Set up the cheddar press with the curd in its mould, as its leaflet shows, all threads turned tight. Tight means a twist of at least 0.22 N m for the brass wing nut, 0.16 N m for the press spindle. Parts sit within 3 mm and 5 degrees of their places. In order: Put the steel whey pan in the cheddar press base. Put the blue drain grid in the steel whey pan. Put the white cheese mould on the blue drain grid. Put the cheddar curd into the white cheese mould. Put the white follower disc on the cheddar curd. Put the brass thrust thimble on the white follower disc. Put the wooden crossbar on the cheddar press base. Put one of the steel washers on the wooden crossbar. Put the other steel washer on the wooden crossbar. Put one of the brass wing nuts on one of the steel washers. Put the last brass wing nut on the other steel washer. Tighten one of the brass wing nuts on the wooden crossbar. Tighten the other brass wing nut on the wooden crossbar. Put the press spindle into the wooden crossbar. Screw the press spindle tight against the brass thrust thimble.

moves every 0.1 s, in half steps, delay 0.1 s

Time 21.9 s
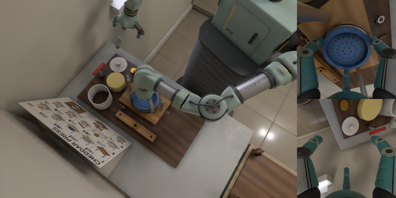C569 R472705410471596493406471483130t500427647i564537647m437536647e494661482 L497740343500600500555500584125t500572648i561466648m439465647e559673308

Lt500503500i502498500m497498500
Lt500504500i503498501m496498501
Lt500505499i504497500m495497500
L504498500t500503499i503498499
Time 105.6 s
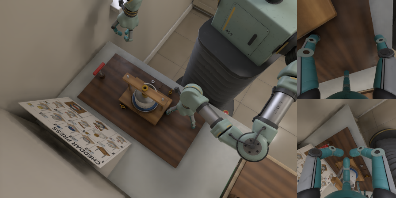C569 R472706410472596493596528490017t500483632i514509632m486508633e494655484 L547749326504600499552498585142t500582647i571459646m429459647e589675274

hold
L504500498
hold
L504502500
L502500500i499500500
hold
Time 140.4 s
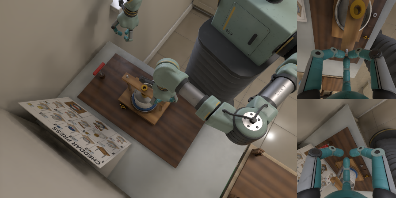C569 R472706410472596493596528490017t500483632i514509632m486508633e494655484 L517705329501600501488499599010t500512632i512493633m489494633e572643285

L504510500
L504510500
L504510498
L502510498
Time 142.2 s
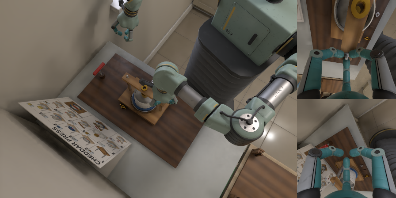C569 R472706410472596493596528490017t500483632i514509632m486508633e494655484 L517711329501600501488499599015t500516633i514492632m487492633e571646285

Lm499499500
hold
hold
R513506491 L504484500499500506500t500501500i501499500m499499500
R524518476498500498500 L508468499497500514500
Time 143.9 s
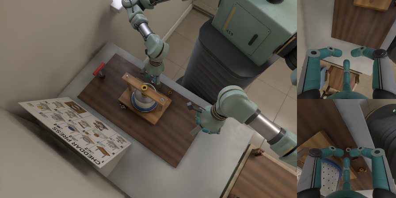C569 R507744371493600493599506490017t500483632i514509632m486508633e485685441 L552701294477596486487511598025t500521632i517490633m482490633e619639259

R502512496511500489500 L508524497498500502500
R500502502
hold
hold
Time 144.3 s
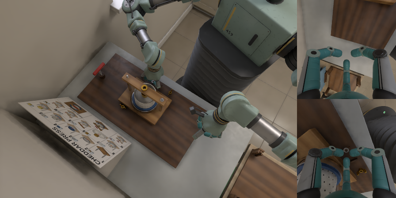C569 R508747369500600500599500490017t500483632i514509632m486508633e486687436 L554705293476596485487513598025t500521632i517490633m482490633e623643258

hold
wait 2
R500498502 L500498502
R498498502
hold
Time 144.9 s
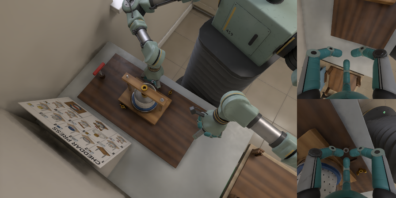C569 R508747370500600500599500490017t500483632i514509632m486508633e486687436 L554705293476596485487513598025t500521632i517490633m482490633e623643258

R500498502
hold
hold
R502510502500498500500
R502520504e502504498
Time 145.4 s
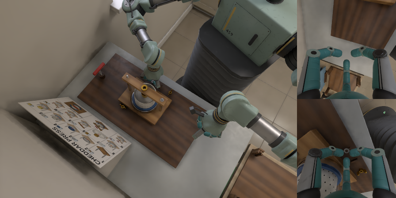C569 R508747370500600500599500490017t500483632i514509632m486508633e486687437 L554705293476596485487513598025t500521632i517490633m482490633e622643258

R502522504
R502514502
hold
R502502502
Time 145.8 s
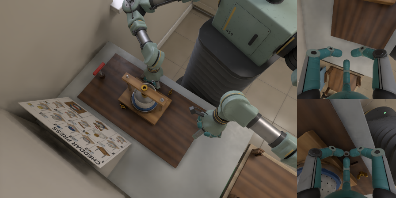C569 R508751370500600500600500491017t500483632i514509632m486508633e486688437 L554705293476596485487513598025t500521632i517490633m482490633e622643258

R502500502
hold
hold
Rt500505500i496498500m504497500
R502500502
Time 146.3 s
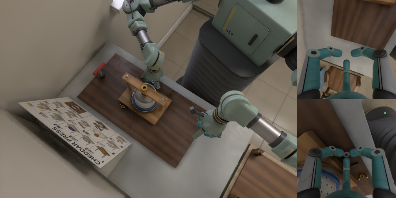C569 R508751370500600500600500491017t500483632i514509632m486508633e486688437 L554705293476596485487513598025t500521632i517490633m482490633e622643258

Rt500505500i496498500m504497500
Rt500502500i496498501m502499500
Rt500500499i500499500m501499499
Rt500502498i497498498m504498497
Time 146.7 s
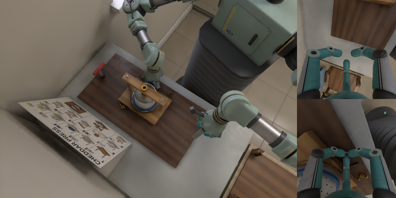C569 R508751370500600500600500491010t500487633i511507633m489506633e486688437 L554705293476596484487513598025t500521632i517490633m482490633e622643258

R500502500t500503497i496498496m505497496
Ri496498497
hold
R502498500
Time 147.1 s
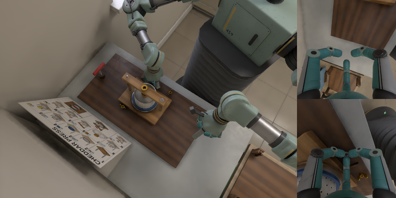C569 R508751370500600500600500491009t500487632i511507632m489506632e486688437 L554705293476596485487513598025t500521632i517490633m482490633e622643258

R502486500
R500468500
R498436500
R494408499
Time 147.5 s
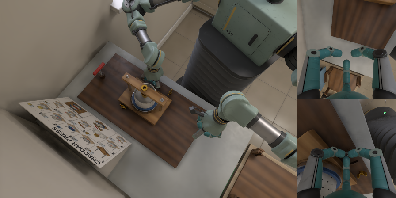C569 R508748370500600500600500491009t500488632i511507632m489506632e486687437 L554705293476596485487513598025t500521632i517490633m482490633e622643258

R488378495500498500500
R477362490 L502498502
R459358482
R440364475
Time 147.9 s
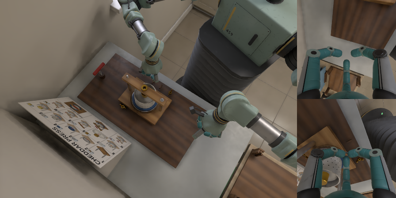C569 R505728369500600499600500492008t500488632i511506632m489505632e482676435 L554705293476596484487513598025t500521632i517490633m482490633e622643258

R417382465500498500500
R403400458500496500500
R399426455
R407446458500496500500
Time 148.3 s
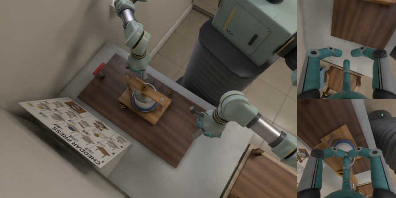C569 R488706361500600500600500493008t500488632i511506632m489505632e478658430 L554705293476596484487513598025t500521632i517490633m482490633e622643258

R432474470
R461498483
R484508495t500502499i496497498m504499498
hold
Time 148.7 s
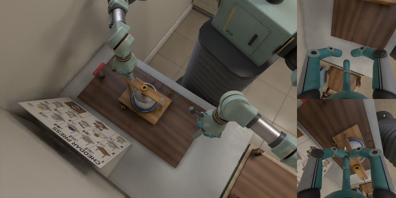C569 R478704357501600500600499494008t500488632i511506632m489505632e478654427 L554706293476596485487513598025t500521632i517490633m482490633e622643258

hold
hold
Ri497498498m503499499
Rm502500499
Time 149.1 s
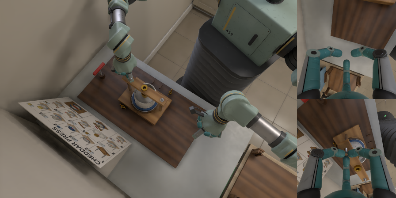C569 R478704357500600500600500494008t500488632i511506632m490505632e478655427 L554705293476596484487513598025t500521632i517490633m482490633e622643258

R502500500
R502504500
R502506500500498500500
R502508500
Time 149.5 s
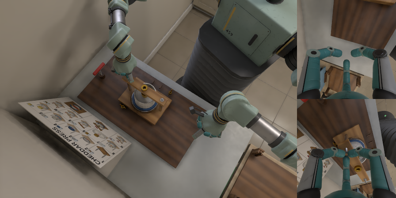C569 R478705357500600500600500494008t500488632i511506632m490505632e478655427 L554705293476596485487513598025t500521632i517490633m482490633e622643258

R502508500
R504510502
R504510502
R502510502
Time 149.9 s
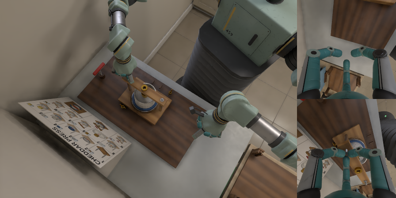C569 R478707357500600500600500495008t500488632i511506632m490505632e478656427 L554705293476596485487513598025t500521632i517490633m482490633e622643258

R502510502
R502510502
R502510502
R502510500
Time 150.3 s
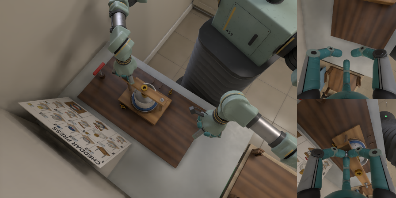C569 R478709357500600500600500495008t500488632i511506632m490505632e478658427 L554705293476596485487513598025t500521632i517490633m482490633e622643258

hold
hold
hold
hold
Rt500501500i499499499m501500500
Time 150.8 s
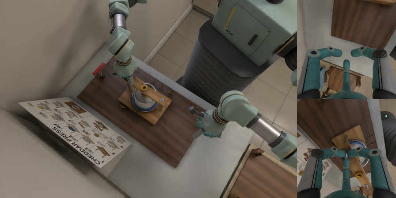C569 R478710357500600500600500495008t500488632i511506632m490505632e479659427 L554705293476596485487513598025t500521632i517490633m482490633e622643258

Rt500501500i499500500m501500500
Rt500498500i501501500m499501500
Rt500497500i503502500m497502500
Rt500495500i504502500m496502500
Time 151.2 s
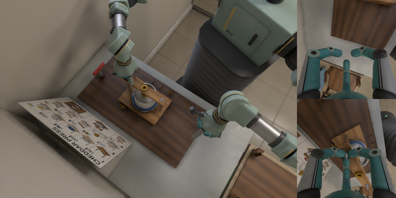C569 R478710357500600500600500495009t500487632i511506632m489506632e479659427 L554705293476596485487513598025t500521632i517490633m482490633e622643258

Rt500495500i504502500m495503500
Ri503502500
hold
hold
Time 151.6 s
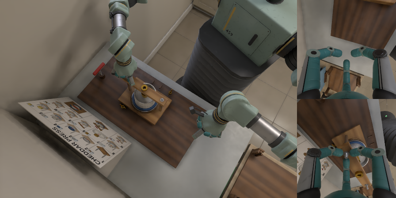C569 R478710356500600500600500495020t500482632i516509632m484509632e478659427 L554705293476596485487513598025t500521632i517490633m482490633e622643258

Rm499501500
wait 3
Re498476496
Re498458500
Re496442496
Re500440496 Le498502500
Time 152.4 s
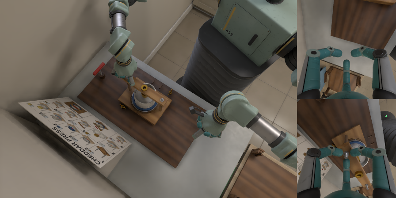C569 R478711356500600500600500495021t500481632i516509632m483510632e478655427 L554706293476596485487513598025t500521632i517490633m482490633e622643258

Re501444492
Re503442490
Re505440486
Re508440483
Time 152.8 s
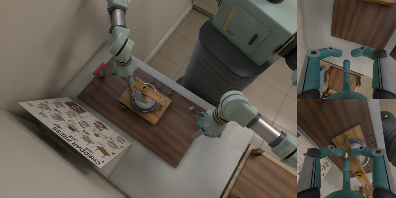C569 R478710356500600500600500495021t500481632i516509632m484509632e478645427 L554705293476596484487513598025t500521632i517490633m482490633e622643258

Re511436483
R502496502e512442481
Re507466485
hold
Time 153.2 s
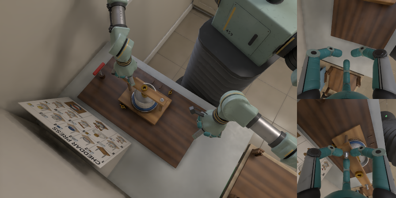C569 R478711356500600500600500495021t500481632i516509632m484510632e480633425 L554706293476596484487513598025t500521632i517490633m482490633e622643258

hold
hold
hold
hold
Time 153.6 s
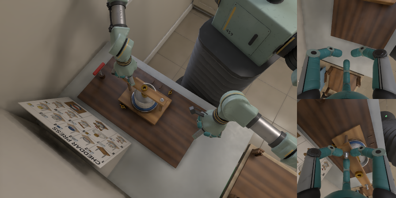C569 R478710357500600500600500495021t500481632i516509632m483510632e480631425 L554706293476596485487513598025t500521632i517490633m482490633e622643258

R504484502496500506500t500492500i507504500m493504500 L497504514502494502500
R503466508491502511500t500485502i515508504m486508504 L491512529504488502500
R502438526484514521500t500483509i521512514m480512514 L479528560510478503500
R497420554478528526500t500481513i516509512m484509512 L469542586514470505500
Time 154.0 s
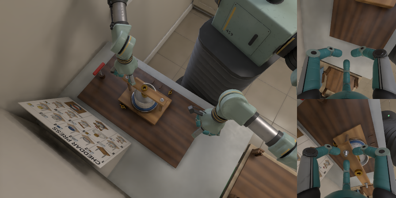C569 R478707357496600497600504494041t500471633i524514634m475514635e480630426 L553707296476596485482511598025t500521632i517490633m482490633e621644258

R492424594478550524500t500487511i512507509m488507509 L458556613520460506500
R489440630479568516500 L453564628522454506500
R485466651484580505500 L448568636524450506500
R485484655488584499500 L448570636524448504500
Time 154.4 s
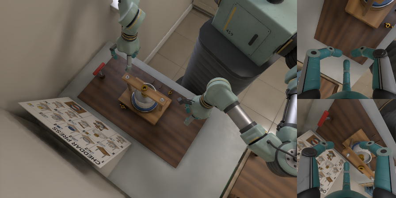C569 R476695373480597487592514462074t500456647i539523646m460523646e483625447 L545717315476597490459499591025t500521632i517490633m482490633e603654263

R483504649490582495500t500498500e537538632 L451568630524450504500
R486516639492578497500e542540620 L455566625520452502500
R490536622492568499500 L458562615516456501500e410554585
R494548598494556503500 L463558607508458499500e406518588
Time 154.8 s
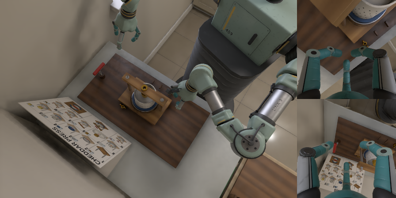C569 R473696400477597491563508423076t500454647i540523646m460523646e489632472 L536730338477597496433487573025t500521632i517490633m482490633e584670277

R499552562496536506500 L471548584493466493500e399476596
R499544532497518506500 L479542560477474486500e396456610
R503526510500506504500 L487530533462484479500e404448614
L495524516456488476500
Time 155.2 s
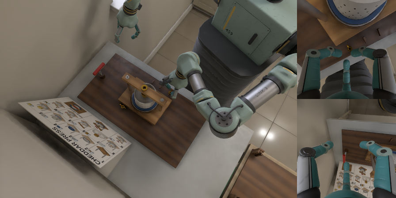C569 R471705411472596493545507411076t500454647i540523646m460523646e495639484 L531739353484598486419496559025t500521632i517489633m482490633e566669294

R504498498500500502500 L500514504462494481500
L504508502473496486500
L504502500485498493500
R504496498
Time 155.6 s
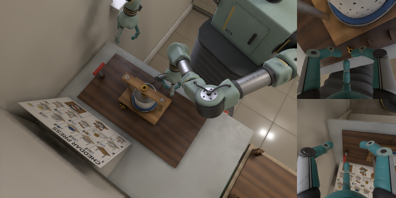C569 R471706411471596493544507411076t500454647i540523646m460523646e495640484 L530742353496593464418517554025t500521632i517489633m482490633e555663311

hold
hold
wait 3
L504498498
R506496499
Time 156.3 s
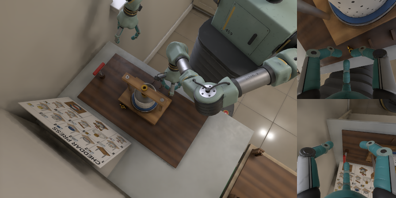C569 R471706411471596493544507411076t500454647i540523646m460523646e495640484 L530742353497593463418519554025t500521632i517489633m482490633e554663313

hold
hold
hold
L504504500500502500500
L504516500
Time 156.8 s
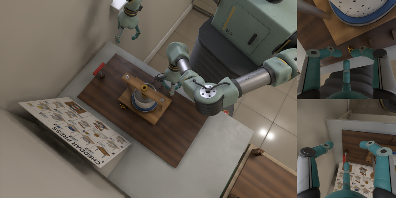C569 R472706411471596493544507411076t500454647i540523646m460523646e494640484 L531742353497593463418519554025t500521632i517489633m482490633e554663313

L504532500
L502544500
L502542500
L504532500
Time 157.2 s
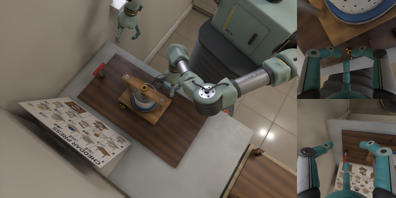C569 R472706411471596493544507411076t500454647i540523646m460523646e494640484 L531747353497593463418519554025t500521632i517489633m482490633e554667313

hold
L504504500
hold
hold
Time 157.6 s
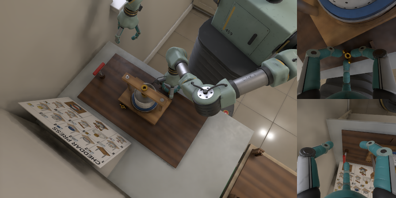C569 R472706411471596493544507411076t500454647i540523646m460523646e494640484 L531751353497593463418519554025t500521632i517489633m482490633e555670314

Lt500495500i496503500m505503500
hold
Lt500495500i496503500
Lt500496500i495503500m505503500
Lt500501500i495503500m501500500
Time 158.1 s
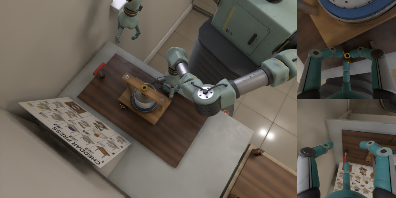C569 R472706411471596493544507411076t500454647i540523646m460523646e494640484 L531751353497593463418519554016t500516633i514492633m486492633e555670314

hold
Li495503499m499500499
Lt500497499i498501498m503503498
Lt500495498i496503496m506504496
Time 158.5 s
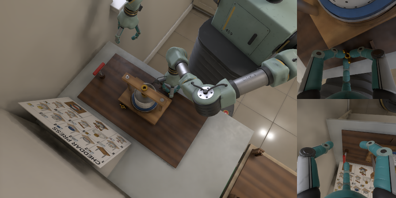C569 R472706411471596493544507411076t500454647i540523646m460523646e494640484 L531751353497593463418519554013t500517633i510494633m487492633e555670314

Li498502497m505503497
Li497503498
Li497503497m505504497
Lt500496497
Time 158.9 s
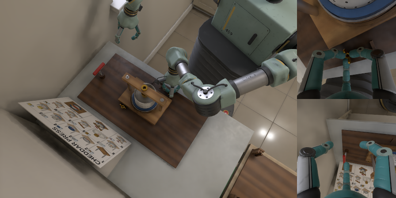C569 R472706411471596493544507411076t500454647i540523646m460523646e494640484 L531751353497593463418519554011t500516633i509494632m489493632e555670314

hold
Lt500495497
hold
Rt500492500i507504500m493504500 L502490500i496503497m505504496
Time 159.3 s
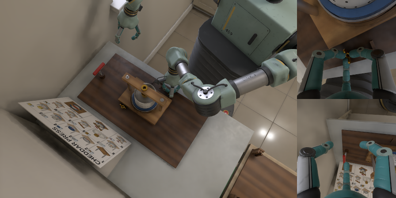C569 R472706411471596493544507411076t500454647i540523646m460523646e494640484 L531751353497593463418519554011t500516632i509494632m489493632e555670314

Rt500483500i514508500m486508500 L502478500
Rt500479500i520512500m480511500 L502452498500502500500
Rt500483500 L500420496502506500500m506505496
Ri509505500 L497388490504514500500
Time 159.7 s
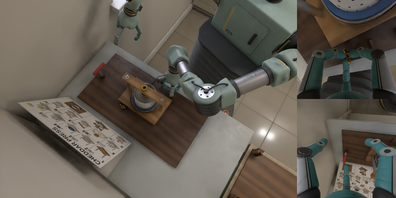C569 R472706411471596493544507411117t500434647i558533647m442533647e494640484 L531745353496593463419519555010t500516632i509494632m489493632e554664313

L492364481506526499500t500494497i496504497e510398459
Rm499501500 L487356469506544497500m506505495e523390446
L480358454508566495500e540388431
L475376444508584495500t500494496i495504496e557398417
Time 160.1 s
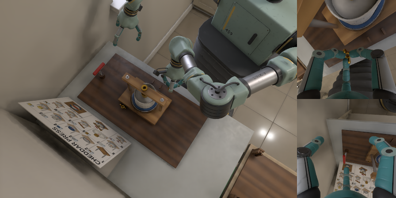C569 R472706411471596493544507411124t500430647i561535647m439535647e494640484 L528724350491594467431518570010t500516633i509494632m489493632e556651307

L469400435508594497500m506506495e567418415
R502496500 L468422433504600500500e573442416
L466438433501602506500
L467448437497598508500
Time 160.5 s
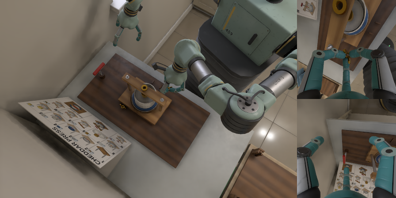C569 R472706411471596493544507411124t500430647i561535647m439535647e495640484 L522707339477595481480515597010t500516633i509494632m489493632e567634292

L471460441495588512500
L478476454495570510500
L489498469495546508500
L495506484497524506500
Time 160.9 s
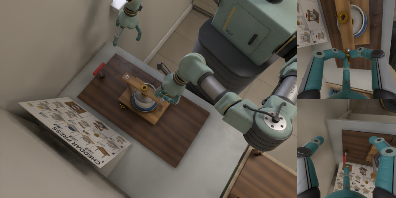C569 R472706411471596493544507411124t500430647i561535647m439535647e495640484 L516701330465593494529517594010t500516633i509494632m489493632e579631280

L501508494
Li496504497
hold
hold
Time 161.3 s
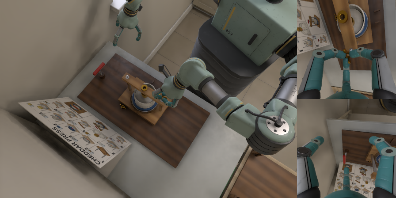C569 R472706411471596493544507411124t500430647i561535647m439535647e495640484 L516702328463593495535519592010t500516633i509494632m489493632e582632278

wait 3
R504496498
hold
hold
L502498500502502500500
L502500500506502499500
